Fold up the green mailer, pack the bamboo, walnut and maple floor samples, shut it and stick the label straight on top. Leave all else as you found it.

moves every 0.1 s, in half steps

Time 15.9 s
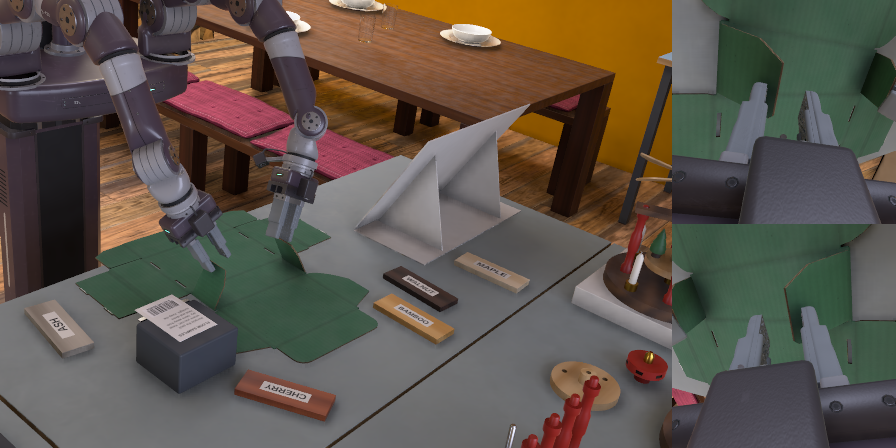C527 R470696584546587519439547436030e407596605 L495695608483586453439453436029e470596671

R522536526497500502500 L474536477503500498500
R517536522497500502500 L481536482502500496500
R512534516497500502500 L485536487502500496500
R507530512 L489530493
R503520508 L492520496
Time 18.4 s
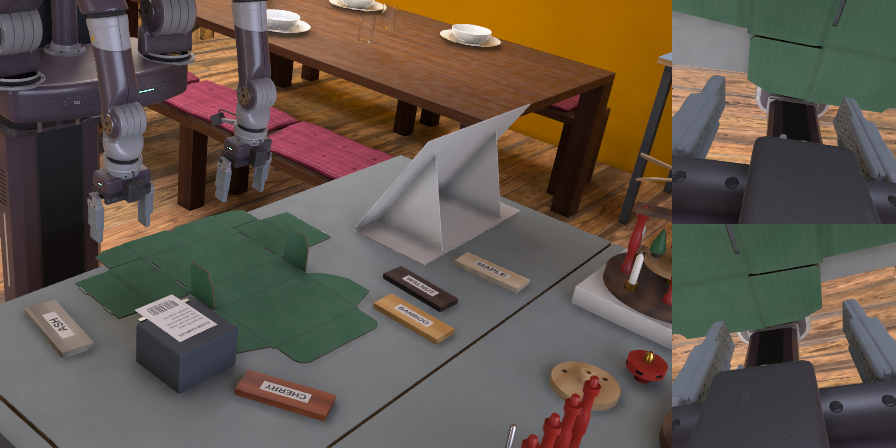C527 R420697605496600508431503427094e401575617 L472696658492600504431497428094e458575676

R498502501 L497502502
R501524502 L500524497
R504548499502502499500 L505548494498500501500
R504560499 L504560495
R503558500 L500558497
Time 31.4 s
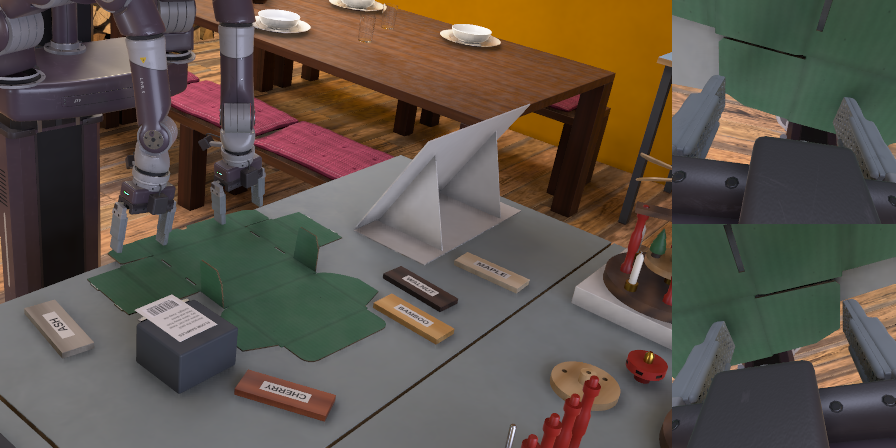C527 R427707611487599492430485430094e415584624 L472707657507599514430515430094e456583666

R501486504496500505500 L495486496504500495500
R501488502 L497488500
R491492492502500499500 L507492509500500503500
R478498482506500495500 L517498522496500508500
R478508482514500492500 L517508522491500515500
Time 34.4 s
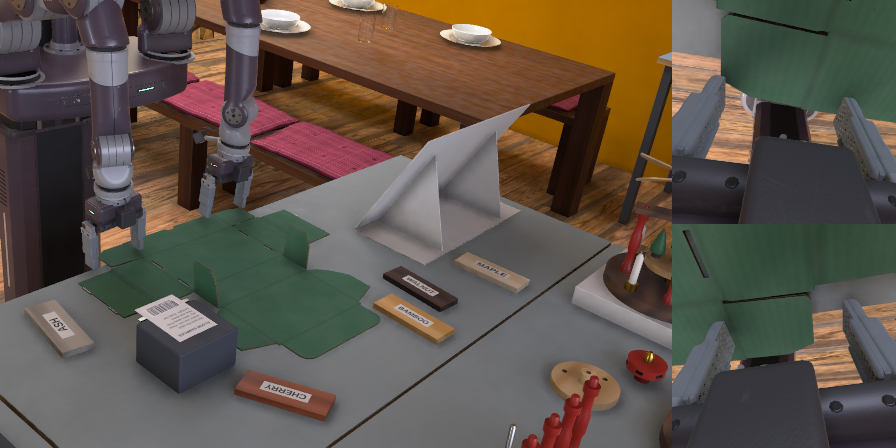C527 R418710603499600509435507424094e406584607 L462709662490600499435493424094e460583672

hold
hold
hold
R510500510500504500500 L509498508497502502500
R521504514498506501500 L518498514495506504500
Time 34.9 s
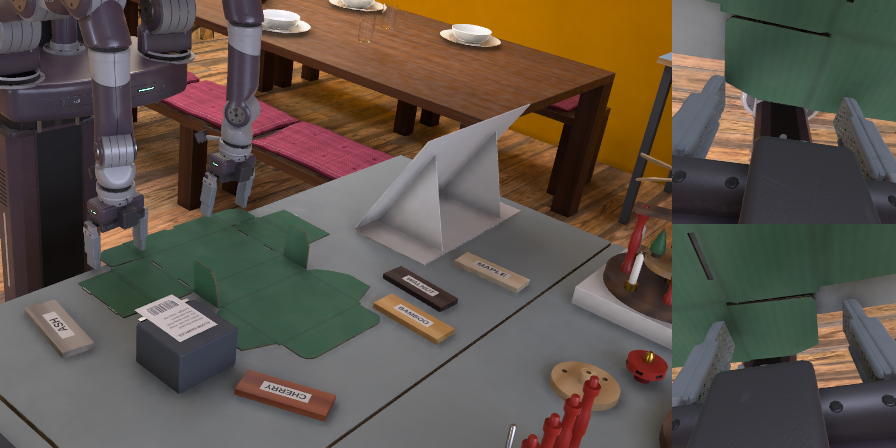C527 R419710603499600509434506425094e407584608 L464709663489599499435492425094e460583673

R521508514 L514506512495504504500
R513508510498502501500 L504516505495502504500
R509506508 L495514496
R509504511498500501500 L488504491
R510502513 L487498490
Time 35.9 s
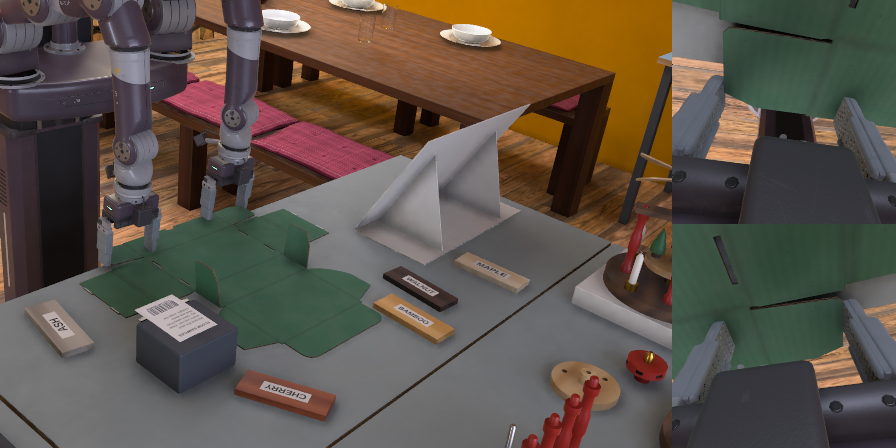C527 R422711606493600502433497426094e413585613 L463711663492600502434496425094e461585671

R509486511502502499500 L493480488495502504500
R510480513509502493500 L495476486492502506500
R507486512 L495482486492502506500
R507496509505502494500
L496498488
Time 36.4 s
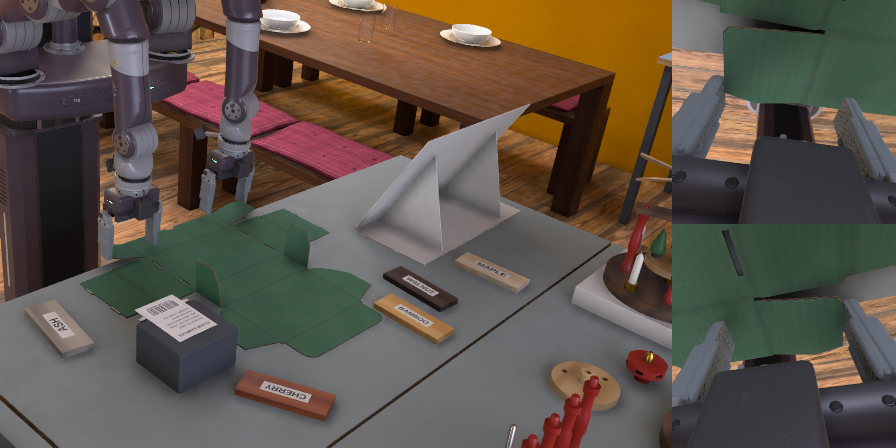C527 R423707607494600503433499426094e412582614 L463707663491600500434494425094e460581672

R506502508505502496500
hold
hold
R507484512517502489500 L495484484490502513500
R508466517531502481500 L493468478483502521500
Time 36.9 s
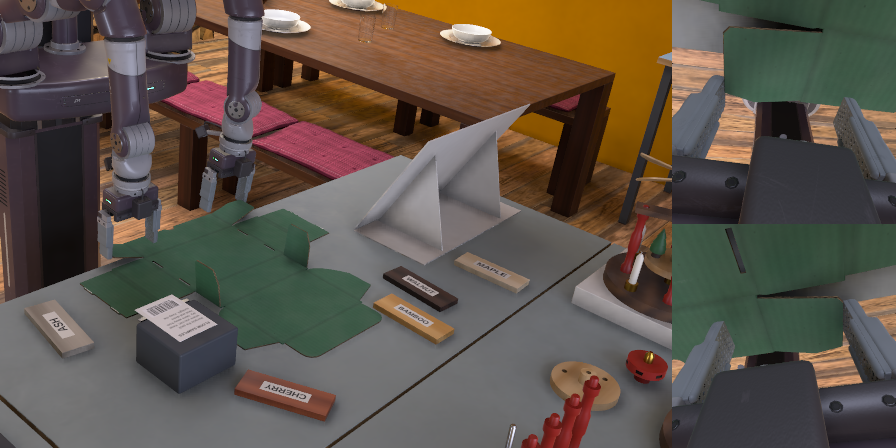C527 R423705607498600510433506426094e411582613 L463705662487599498434490425094e460581673

R513454520537502476500 L488456471480502526500
R517454525534500479486 L484452469479504529486
R520456520529500482500 L485452474481502528500
R516460521523498487467 L487458480483502521467
R513468520519498485500 L488468481484502518500
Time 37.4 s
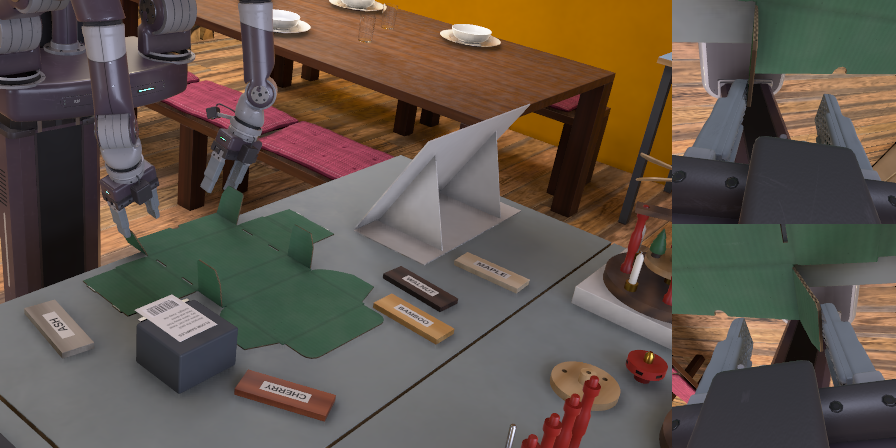C527 R428694612512593534437534430060e402576609 L459694655467593484437466430060e461575682

R512478521518500484480 L488478481482500516480
R512490521517500487500 L486490478485500514500
R514502525513500490490 L483502475489500511490
R518514526 L481514472
R523524530503500498500 L476524473
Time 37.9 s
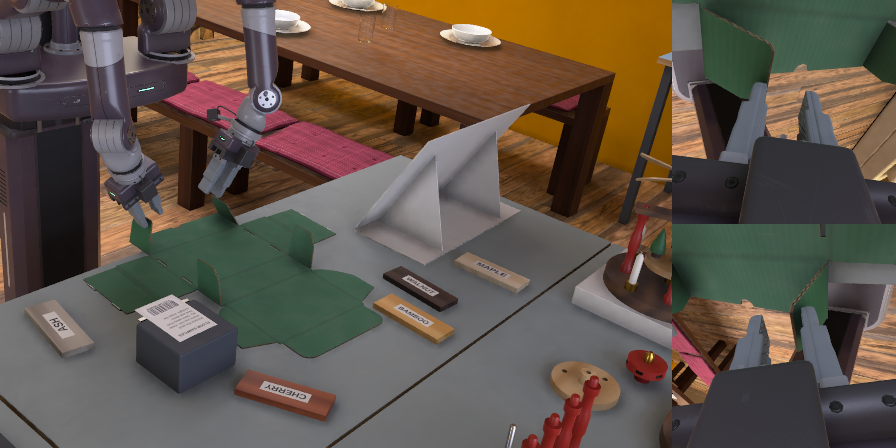C527 R432695618521588543440546434030e402577608 L456694649459588475441454434030e462578682

R525530532500500500500 L473530475
R524534527 L474534477502500499500
R518536524497500502500 L478536479503500498500
R513536517495500504500 L485536484502500496500
R508532514 L487532490
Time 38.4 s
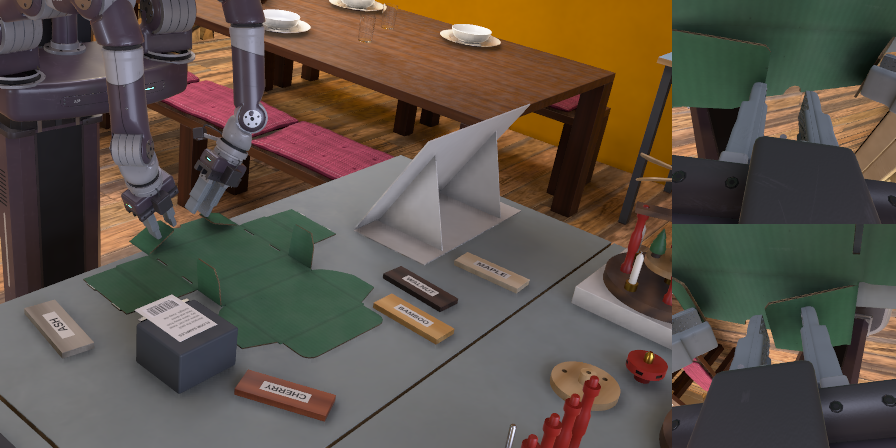C527 R437703624519589542440544433030e410585611 L451703643460589477440456434030e459586675

R506526508 L491526495
R501508504 L496508498
R497482500 L500480503502500499500
R492458493498500501500 L505458509503500498500
R486442488495500504500 L512444516505500496500
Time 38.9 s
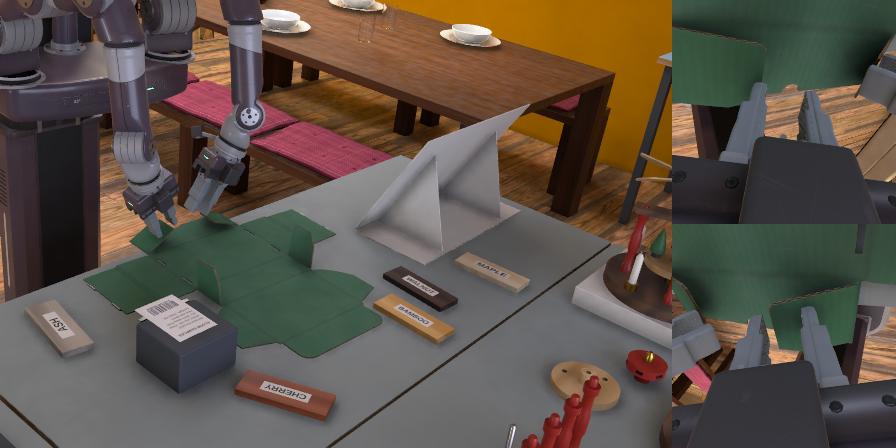C527 R437701624518590541439543433030e410584612 L451700644461590478439457433030e458585674

R481436482492500506500 L517438522508500494500
R477434477487500510524 L520436525511500489524
R477438447481502512500 L552438528514498482500
R477442402474504512540 L599442530516498475536
R479462365469504512526 L639460529515498471500
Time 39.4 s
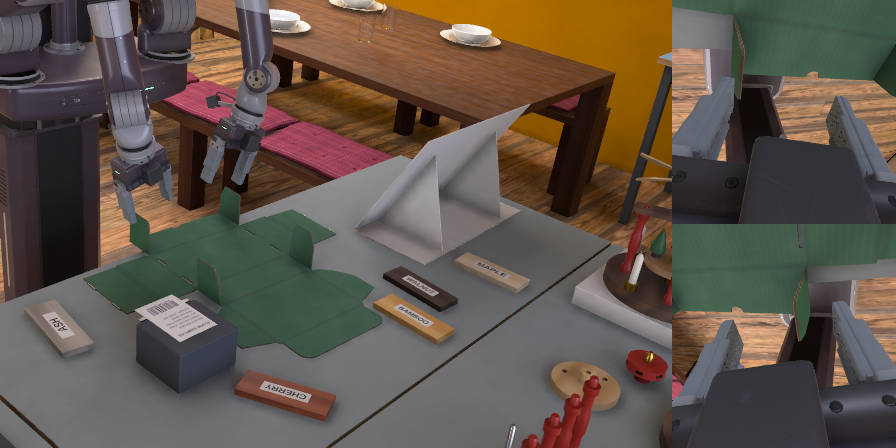C527 R432687612511595528435529429078e402569614 L462686650473595486436471429080e457569681

R479488349467502510516 L656488525512498470514
R480520354471502508500 L652520523511498471500
R480544366473502508500 L639546526512498473500
R480554396481502508500 L608556525510498480500
R484548437488500507500 L568550518507498487500
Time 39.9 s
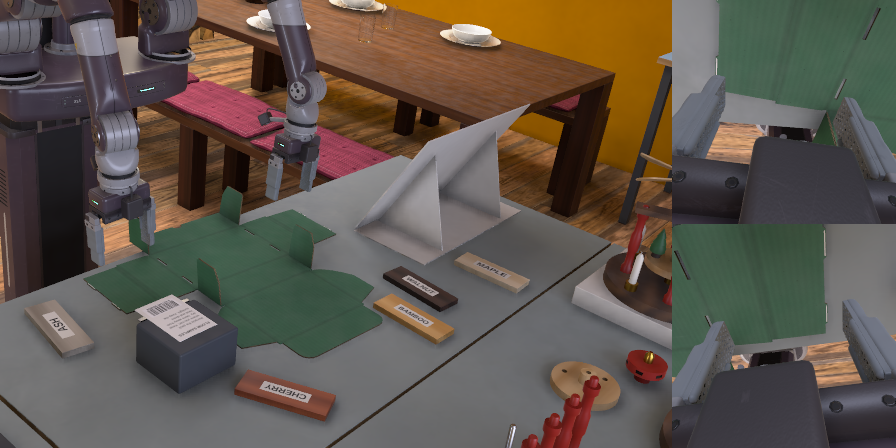C527 R427694576504600505433507426094e398577603 L500693656495600495433493426094e470577683

R488532469 L533532513
R495514491496500501500 L511514507502500496500
R497502500
hold
hold
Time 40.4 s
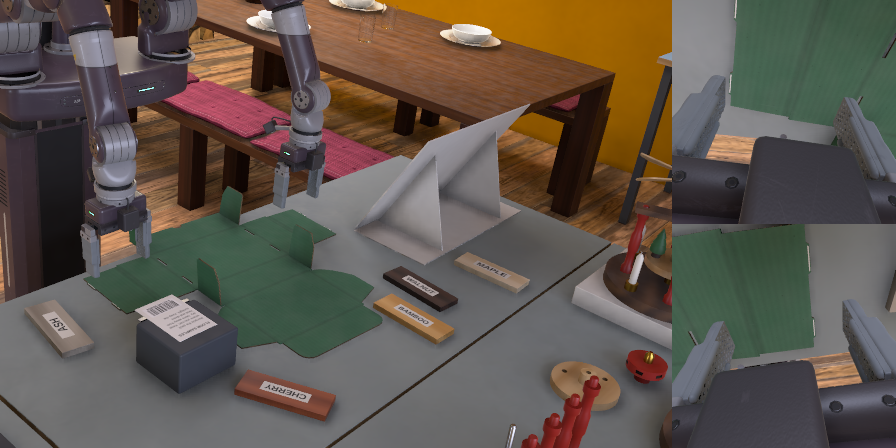C527 R426696574503600503433504426094e399581601 L502696657497600497433496426094e472581683

R502516509498502501500 L510516503502502499500
R506540524498506501500 L525542503502508499500
R507556525500506500500 L527558502
R505558514 L514560502
R499550506 L501550502
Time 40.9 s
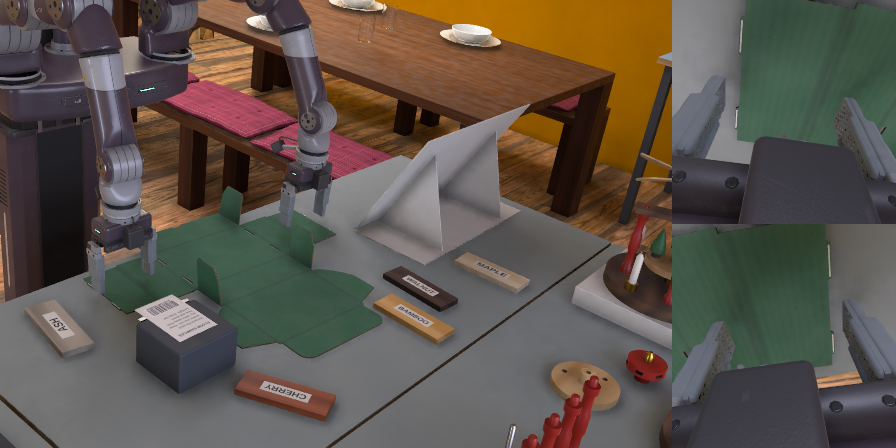C527 R427708577502600503430503428094e403588600 L507708657497600498431497428094e477591681

R498536504 L496534501
R499520506 L493518498
R506504508 L491506492
R510502513 L487504490
R513502513 L487502490
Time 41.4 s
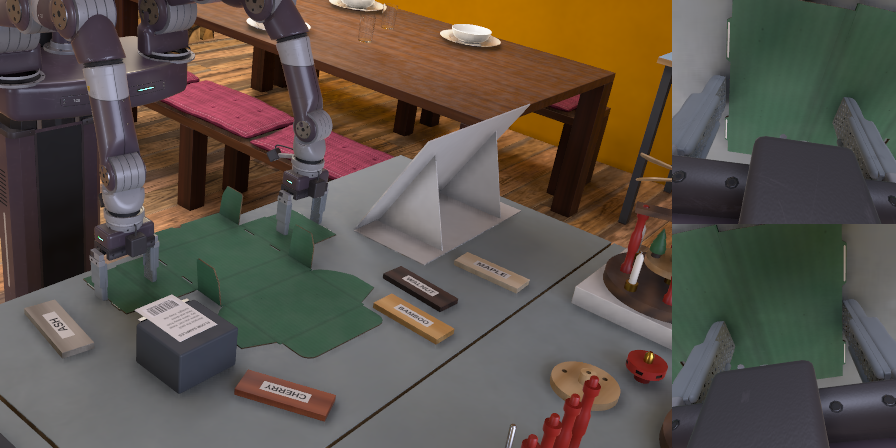C527 R428711579502600502430503428094e405592600 L505711656498600498431497428094e477595679

R507502509495500504500 L489502493505502496500
R506500508489500511500 L491500495513502487500
R507498509485500517500 L491498495516502485500
R507498509485500514500 L491498495515502486500
R509496511489500511500 L491498495514502489500
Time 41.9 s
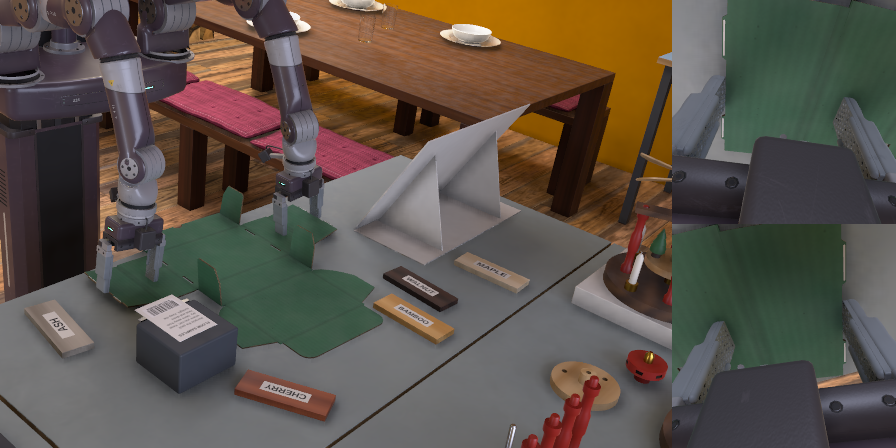C527 R428709579491599490430486429094e409591605 L505709656510599509432514428094e472593675

R509494511490500510500 L489494493513502490500
R510492513493500508500 L490492490508502494500
R510490513495498504500 L490490490505502496500
R510490513494498505500 L488490491506502495500
R510492513489500511500 L488492491511502489500
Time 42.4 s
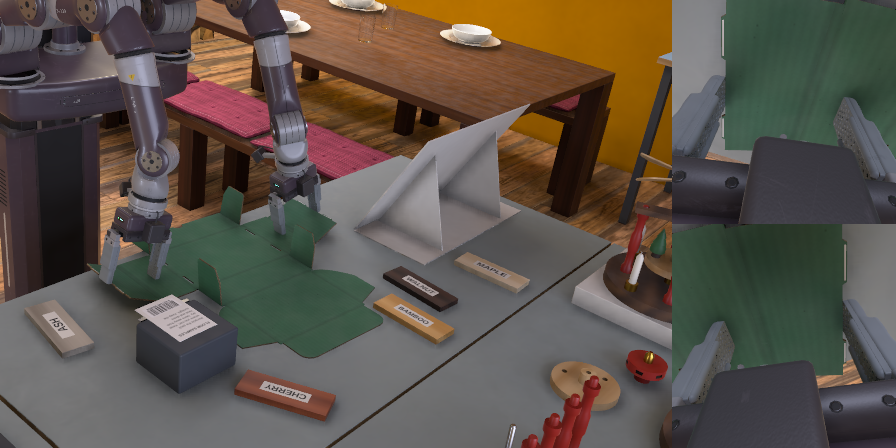C527 R429707580482596481433474431094e412590610 L504707655518597519433526431094e468592672

R511494511489500511500 L488494491511500489500
R510494513494500505500 L491494492507500492500
R501496504505500494500 L498496501495500504500
R486498488518500484500 L511498514484500518500
R481502482526500475500 L516502521474500525500
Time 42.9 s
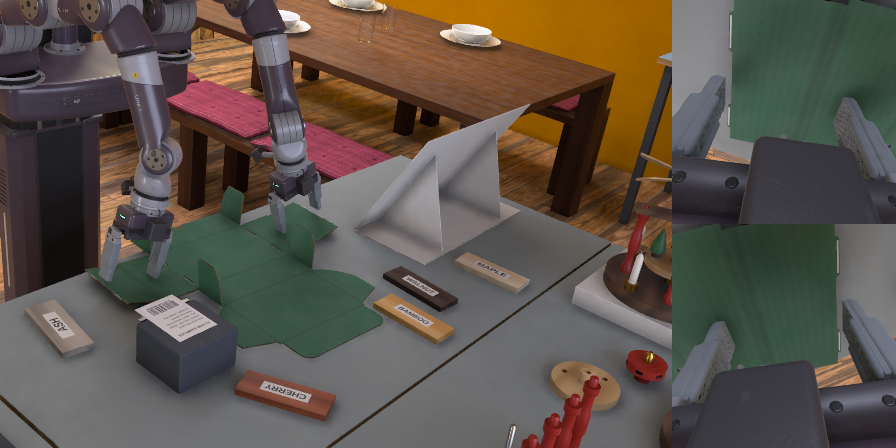C527 R429706579482597483432475431094e413590611 L505706656517597518432525430094e467592671

R483504485528500471500 L512504516471500528500
R488518491525500473500 L506518511472500526500
R491534495523500477500 L502534506474500522500
R495532496515500483500 L502534503481500515500
R499516498 L501518502491500507500
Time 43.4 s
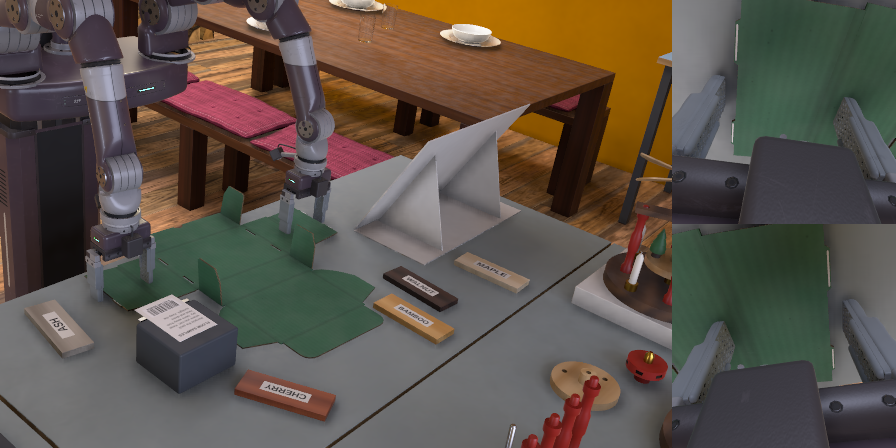C527 R427711577502600502430503429094e404592599 L507711658498600497430497428094e478594680

R498506501502500499500
R498504501
hold
hold
R505500506504500495500 L498504501501500502500
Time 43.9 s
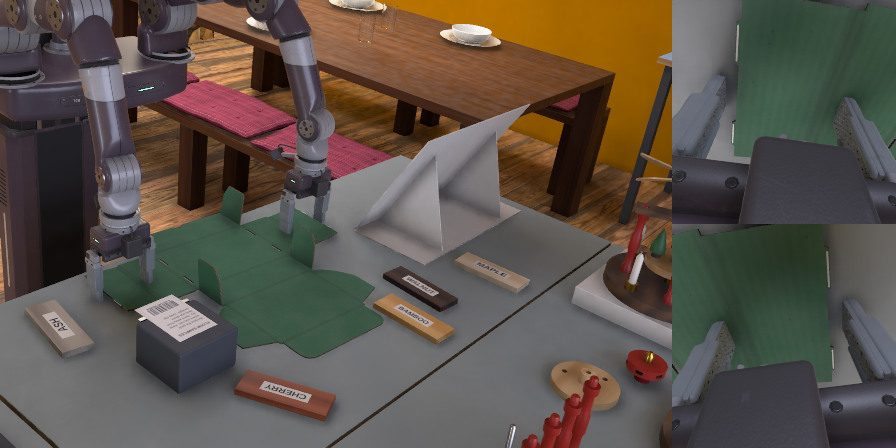C527 R427711577502600502430503429094e403592599 L507711658499600498430497428093e478595680

R514492515511498489500 L498504501502500499500
R520482520513498487500 L498504501503500498500
R518472516511500489500
R511464514510500490500
R511458514513500487500
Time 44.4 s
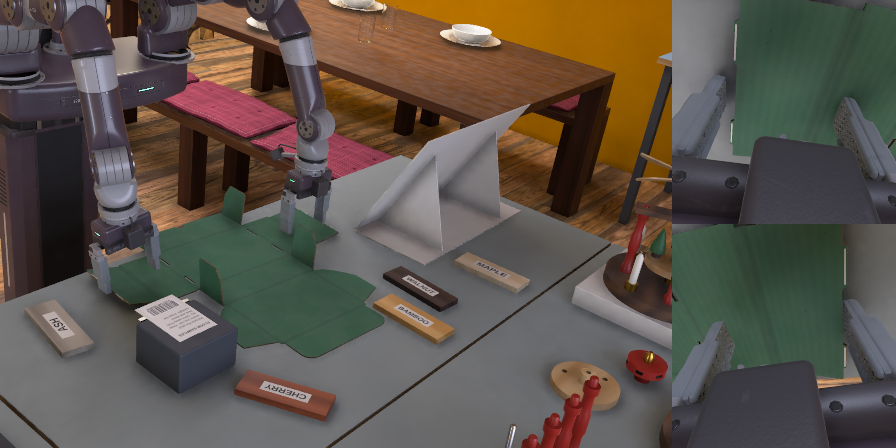C527 R430705580512599512431517429094e401589599 L508711658499600498430498428093e478595680

R513454517515500486500
R516452521515500486500
R521454527515498486500
R525458532516498485500
R529466534517500487500
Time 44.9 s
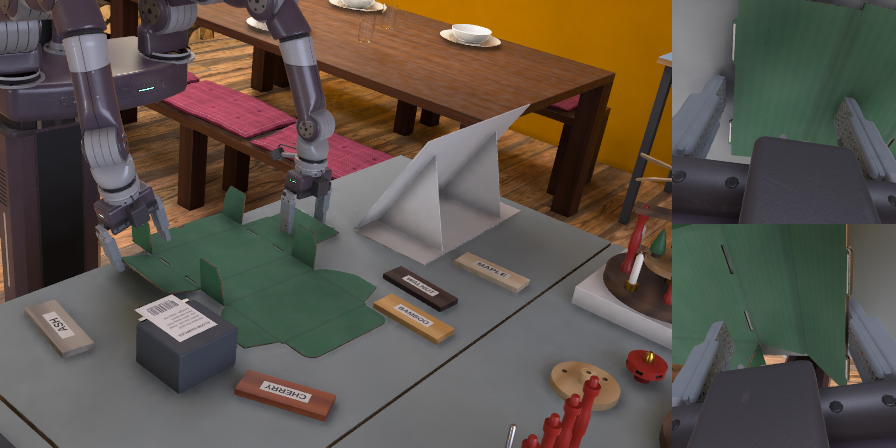C527 R434695584523595522434532432094e397581600 L508711658499600498431498428094e478595680

R529472534514500489500
R533486535
R535500539500500500500
R531516534494500505500
R520526522489500509500
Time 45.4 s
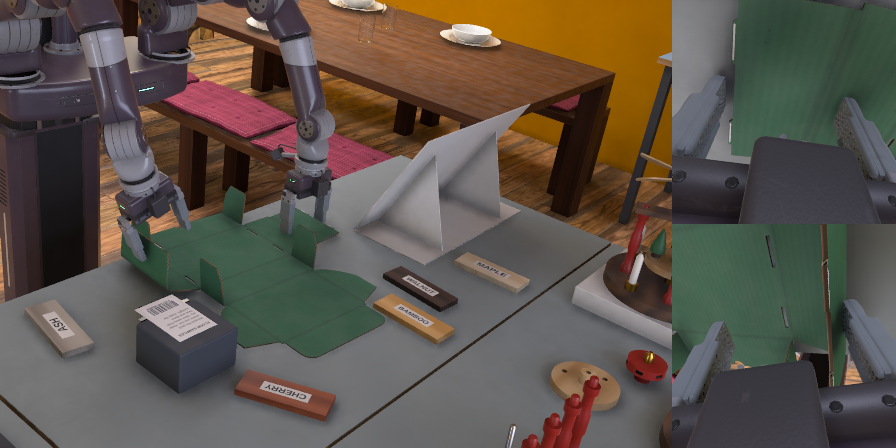C527 R443694593524594524435534433094e401580604 L508711658499600498431498428094e478595680

R506538508487500513500
R489544493485500514500
R482548484484500515500
R480550480485500517500
R485550487485500517500 L490500497498500504500
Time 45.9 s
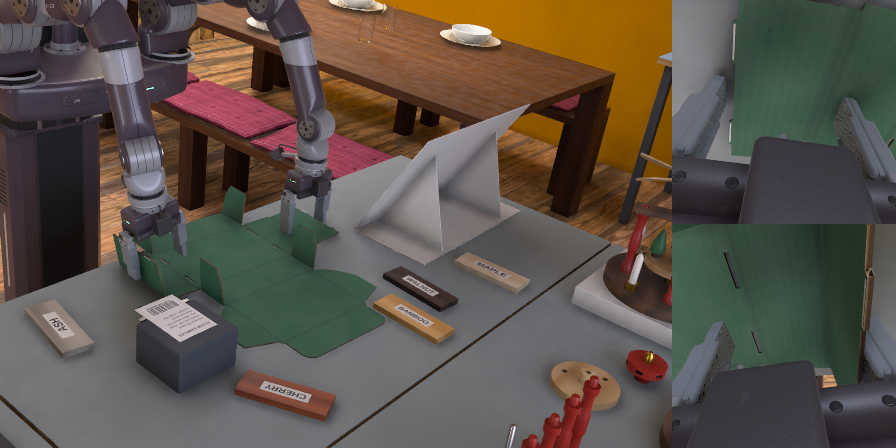C527 R440706590510599512431516429094e407587606 L507711658499600498431498428093e478595680

R491546492482500516500 L483492491490500513500
R500534500484500512500 L479482486485500517500
R506520508489500509500 L483474488487500513500
R507508509492500503500 L486464488489500509500
L486456488487500510500
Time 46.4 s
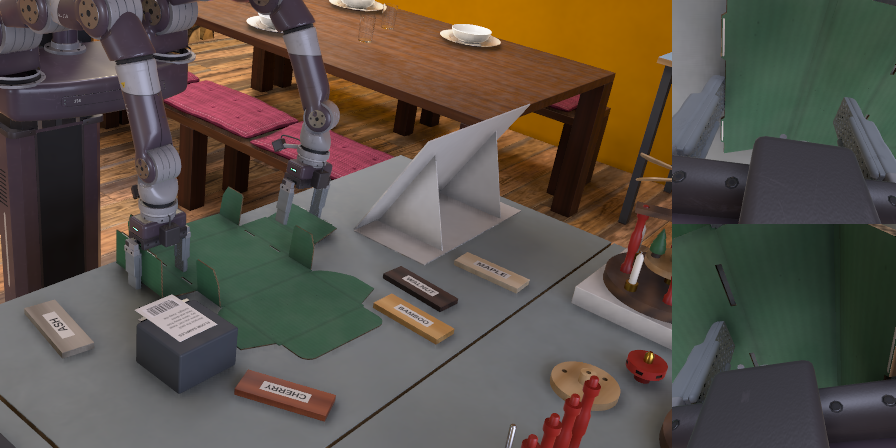C527 R441711591502600502431502428094e413592609 L504705655489599487432483429094e478591683

L483454488487500513500
L481454485487500515500
L476456478485500517500
L472460474485500517500
L469466471485500514500
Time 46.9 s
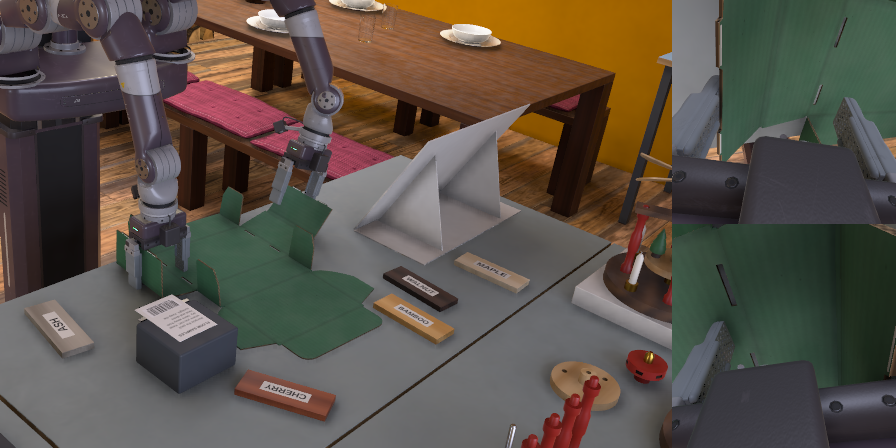C527 R441711591502600502431503428094e413592609 L499694650477594476435466432094e477585686

L469472471487500513500
L467484467
L462500464500500500500
L467518467508500494500
L478528479510500490500
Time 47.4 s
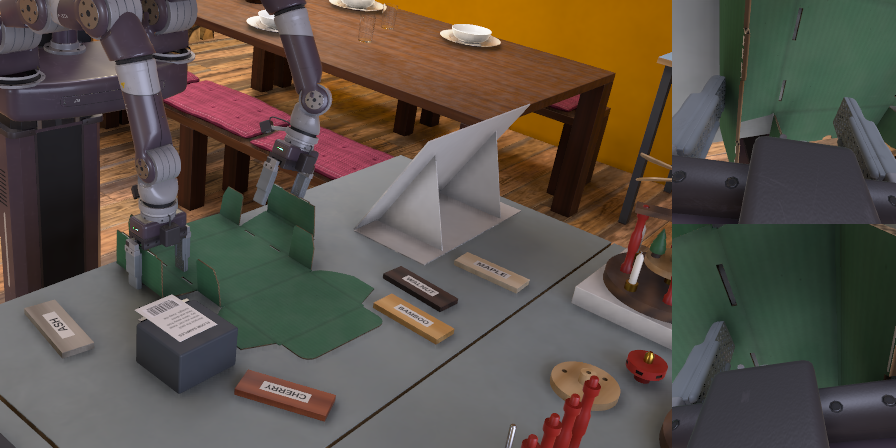C527 R441711591502600502431503428094e413592609 L491694642476594475435466432094e473583682

L494538495513500487500
L506544511515500486500
L515550519516500485500
L518552524518500484500
L516550518518500481500
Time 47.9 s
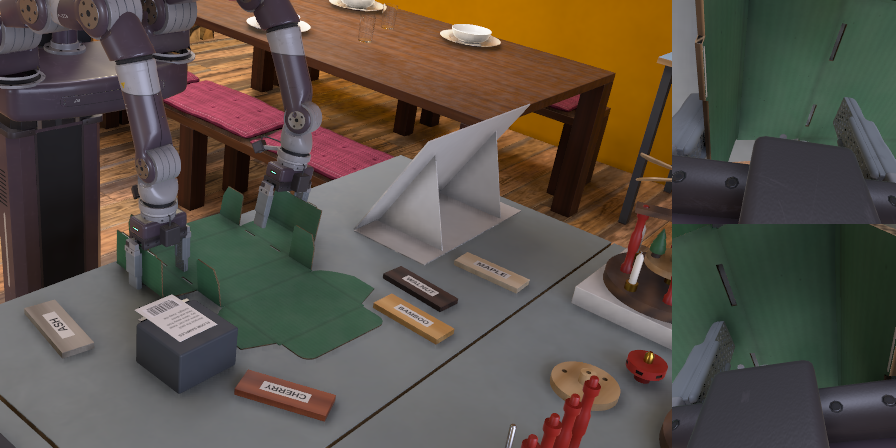C527 R441711591502600502431503428094e413592609 L494706645489599489431485429094e472589676

L510546510518500481500
L501534502513500485500
L494520495510500490500
R501504504500500500500 L489508489
R506502508 L486504485
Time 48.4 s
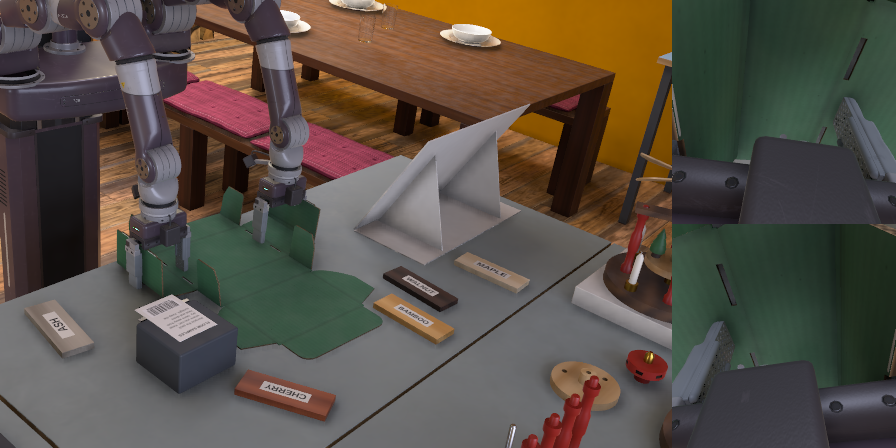C527 R441711591502600502431503428094e413592609 L493711644498600498431498428093e469594671

R509500511495500506500 L488502491504500495500
R507498509485500514500 L492500496515500486500
R505494509479500519500 L496496498522500480500
R505494506478500520500 L496494498524500479500
R506486508e517508522 L494488495513502487500e480494478
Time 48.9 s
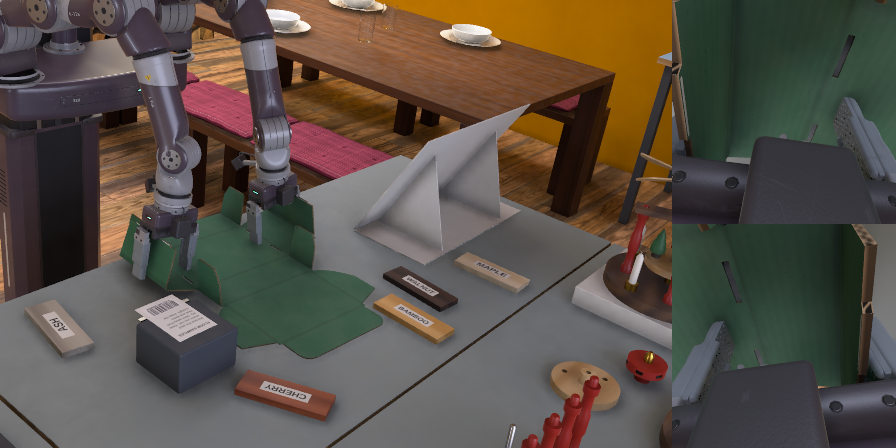C527 R442709592489599488431484429094e417592616 L492709643511599512432516428093e463593666

R510476510502500499500e498478507 L491476492497502502500e491494489
R511466511515498486500e494482499 L489466489485502514500e508466514
R510458513520498480500e475460484 L487458490479500519500e507474512
R494458502523500477500e481476489 L497460502477500523500e527466535
R478458482524502476500 L516458518474500525500
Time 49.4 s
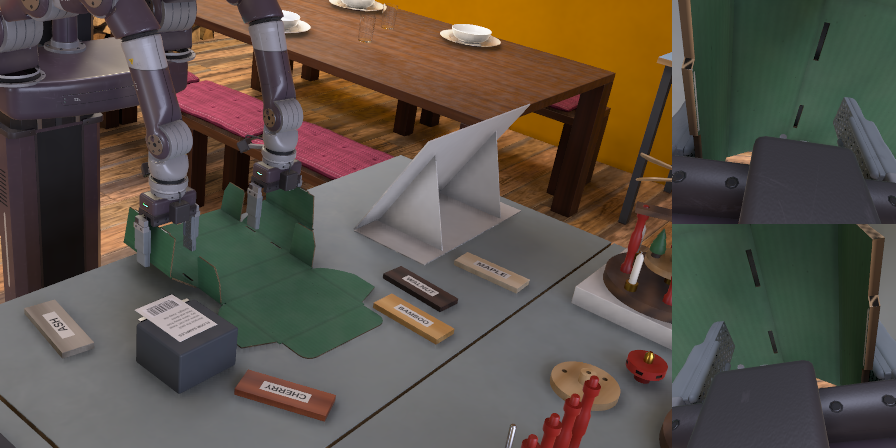C527 R443700594502600503430504428094e413584614 L491701642497600497430496428094e465585670

R465458464523500477500 L531458534476500524500
R458452456518500481500 L539450541481500518500
R461446462511500489500 L536444540487500510500
R467438470 L529438534
R479436483 L517438522502500499500
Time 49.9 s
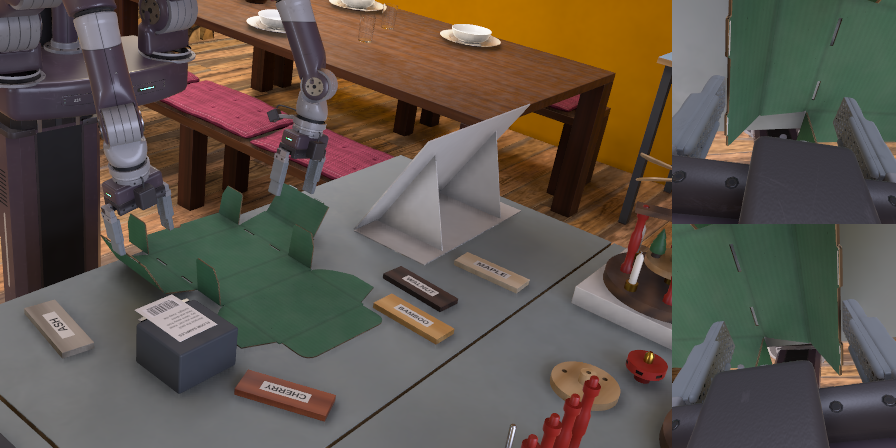C527 R434687584515598514432521430094e398575606 L500687651487598485432480430094e473577684

R489438493496500505490 L507438509505500496481
R509452511496482498500 L487452515502518493500
R528470529498454484481 L462474532493546491477
R542486544502434473500 L444492546485566487500
R545492548502428470492 L441496551482572486482
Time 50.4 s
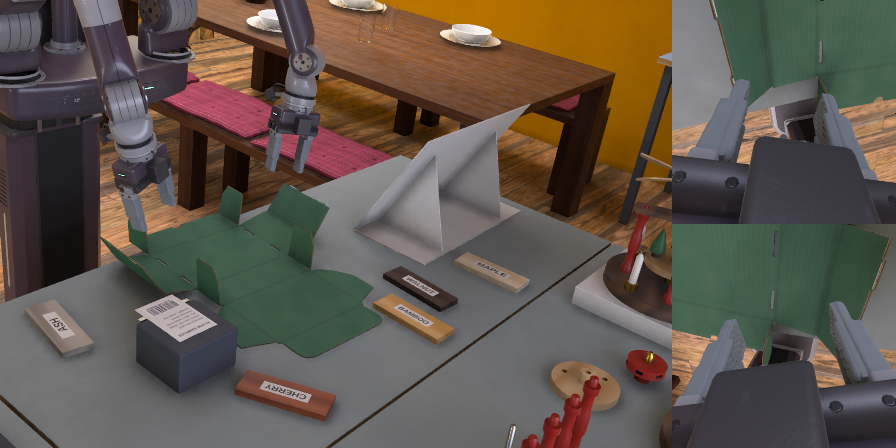C527 R440678590521596519462526411065e396568610 L493679658490598483411484458043e466566690

R556502555499428470500 L440496549483574488500
R570518564494428472495 L438500543485574487486
R585534573489426473500 L431506536489574483500
R594542576484430477494 L426514525494572479486
R600548580483430478500 L419518517497574477500
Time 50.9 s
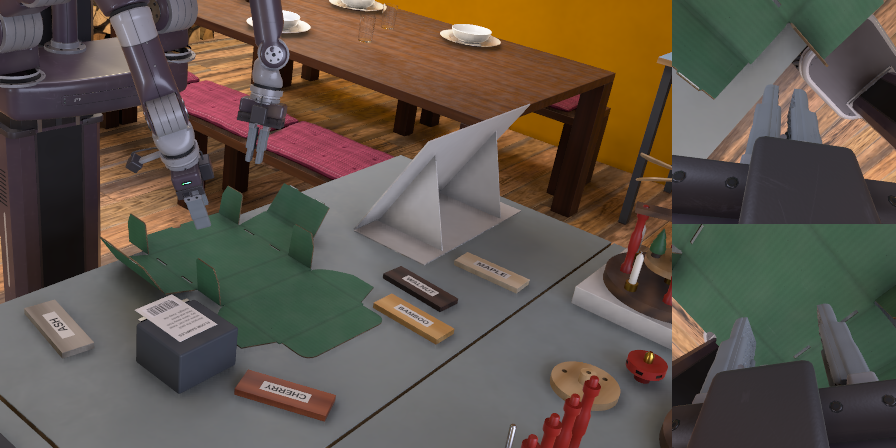C527 R461685607527592527528520406055e407576615 L475681667493598479402497522011e457561696

R600548580482432476496 L419520513499572476489
R594554579483436475500 L419528510499568476500
R586556572486444478500e560568535 L425540505498562478500
R566564555489460486500e551570526 L443546501499544486500
R541570537494480492500e538570516 L468542497498522494500
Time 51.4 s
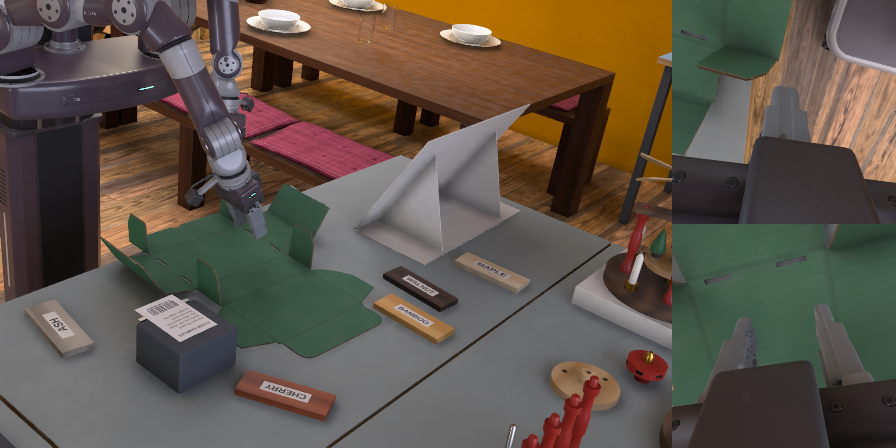C527 R482700625527592529571502429051e422593624 L458690668501598480427514566000e441567698

R520568520496492495500 L485528497
R509554508 L493510498
R501538504
R498524501
R500512500
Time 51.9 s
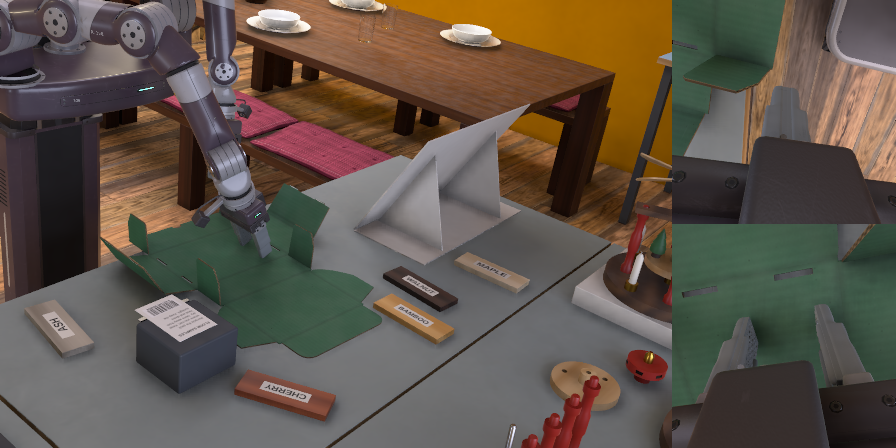C527 R484710627528591529572500431051e426604625 L457692667501598480427514567000e440571698

hold
L502500499
hold
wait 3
L500500497
hold
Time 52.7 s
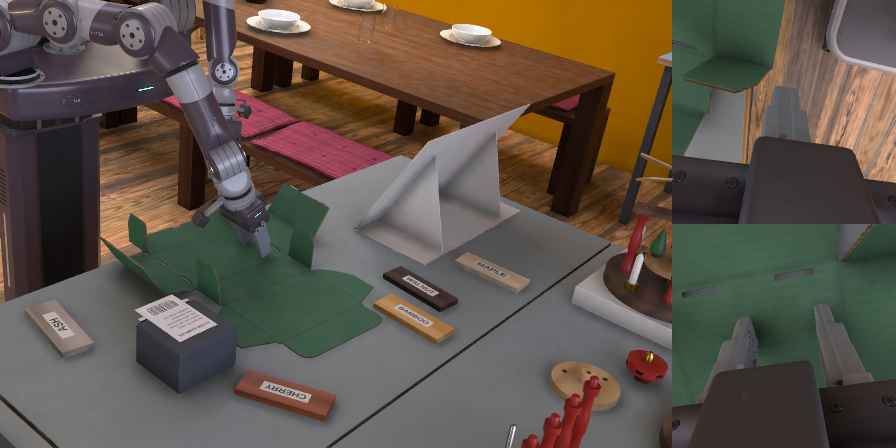C527 R484710627528591529572500431051e426604625 L457693667500598480427514567000e440571698

hold
L500502500
L498518497
L498536494
L499546493
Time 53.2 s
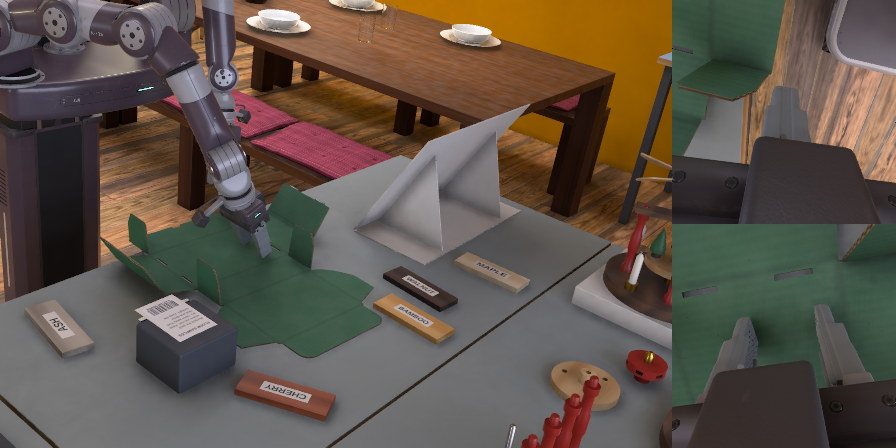C527 R484710627528591529572500431051e426604625 L457697667500598480427514567000e441575697

L504540492
L510524490
L516506485
L516492482
L518484481
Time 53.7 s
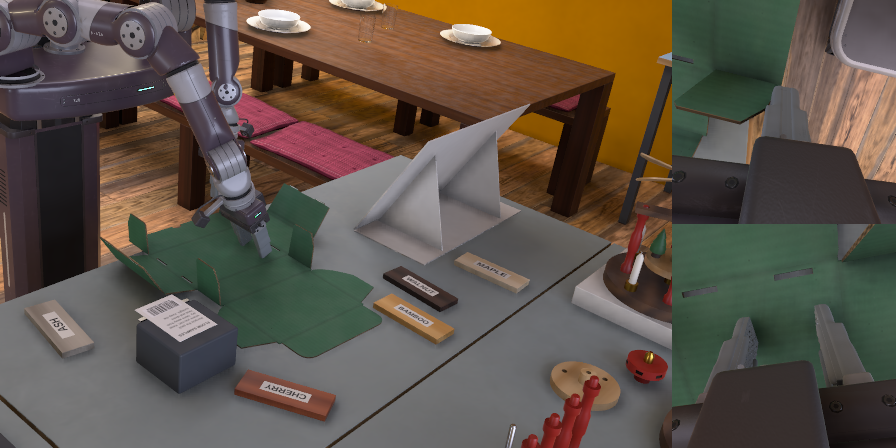C527 R484710627528591529572500431051e426604625 L460702663500598480427514567000e443580694

L523472477
L531462471
L541462461500502500500
L546464452501502502500
L552474447504502502500
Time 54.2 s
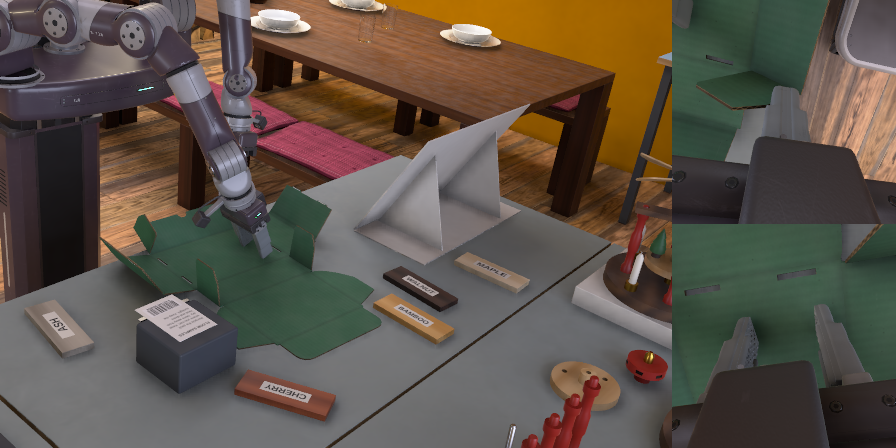C527 R484710626528591529572500431050e426604625 L467693656499598481428512568000e450573687

L554486445505500504500
L552500447505500506500
L549508452505502506500
L539512462508502507500
L528512474508502507500
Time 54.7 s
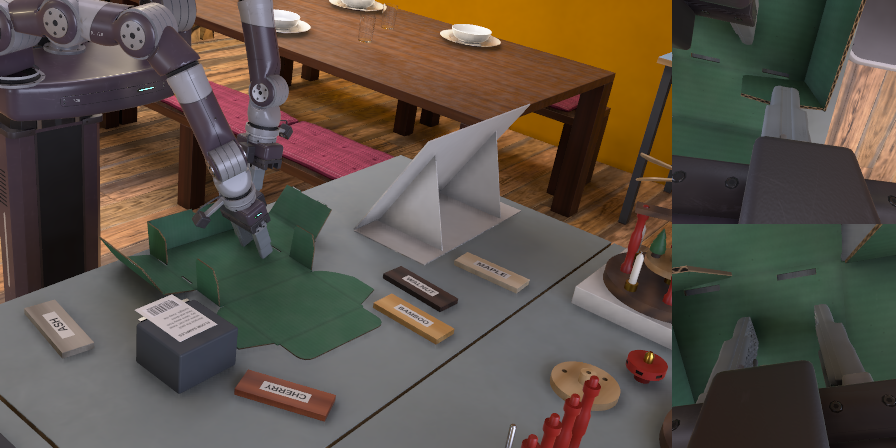C527 R484710626528591529572500431050e426604625 L479693644492599487428503569000e460576677

L515510486
R495508504e500510503 L505508496e515504486
R487490503
R477462503500500500497 L498504501500500500500
R464424505497502502500
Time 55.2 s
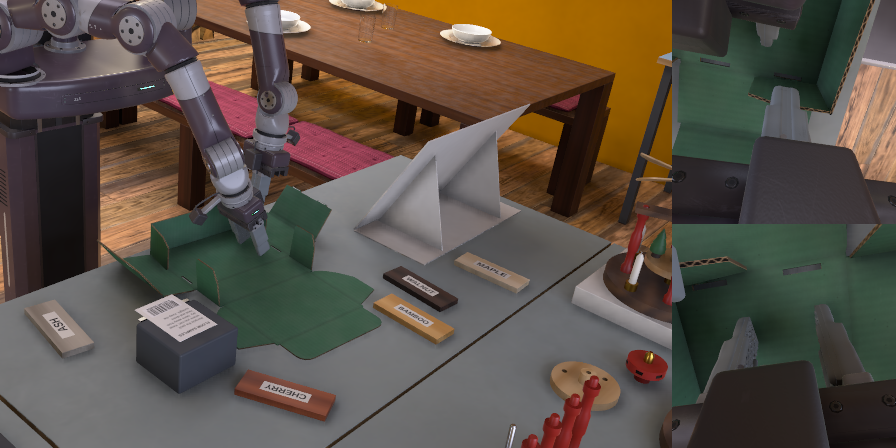C527 R482707626528591529572500431049e424600626 L482695642490599490429500570000e463578674

R450402514492500506491
R436400529489500511500
R428418544488500514497
R426468555490500513500
R431518558491498512493
